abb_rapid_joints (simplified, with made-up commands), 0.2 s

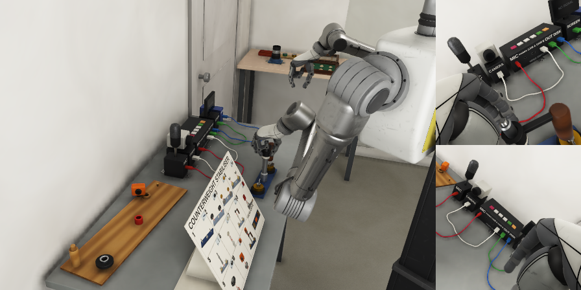R joints 32 58 -26 119 63 -72 12, 612 -279 1138, 0 -1 -100, 78 63 -1, 16, tips 15 28 134, 16 73 135, 7 46 80, -11 43 71. L joints 16 5 -53 106 -22 -97 84, 518 -2 962, 10 -16 -98, -89 -46 -2, 22, tips 15 -31 134, 26 -70 135, 7 -68 135, -11 -47 60. Torso joints 912. Base. Camera -338 1028 1703, 65 -59 -48, -66 -75 3
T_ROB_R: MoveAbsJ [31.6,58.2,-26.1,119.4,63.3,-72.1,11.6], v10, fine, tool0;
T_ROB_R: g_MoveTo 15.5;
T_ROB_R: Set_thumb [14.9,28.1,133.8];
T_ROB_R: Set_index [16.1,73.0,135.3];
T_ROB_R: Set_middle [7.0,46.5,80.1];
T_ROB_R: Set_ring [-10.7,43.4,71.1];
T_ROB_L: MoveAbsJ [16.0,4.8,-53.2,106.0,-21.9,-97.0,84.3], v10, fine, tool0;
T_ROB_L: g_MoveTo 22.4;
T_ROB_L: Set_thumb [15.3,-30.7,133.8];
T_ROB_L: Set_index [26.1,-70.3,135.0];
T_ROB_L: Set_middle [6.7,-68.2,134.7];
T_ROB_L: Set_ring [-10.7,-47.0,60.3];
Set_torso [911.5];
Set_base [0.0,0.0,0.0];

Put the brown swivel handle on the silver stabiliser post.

T_ROB_R: g_MoveTo 15.3;
T_ROB_R: Set_thumb [14.4,28.2,133.8];
T_ROB_R: Set_index [16.7,72.7,135.2];
T_ROB_R: Set_middle [6.9,46.6,80.4];
T_ROB_R: Set_ring [-10.7,43.0,71.5];
T_ROB_L: MoveAbsJ [16.0,4.8,-53.2,106.1,-21.9,-97.2,84.2], v10, fine, tool0;
T_ROB_L: g_MoveTo 23.3;
T_ROB_L: Set_thumb [15.4,-29.9,133.8];
T_ROB_L: Set_index [26.5,-70.9,135.0];
T_ROB_L: Set_middle [6.7,-69.2,134.7];
T_ROB_L: Set_ring [-10.7,-46.3,60.6];
Set_base [0.0,-0.1,0.0];
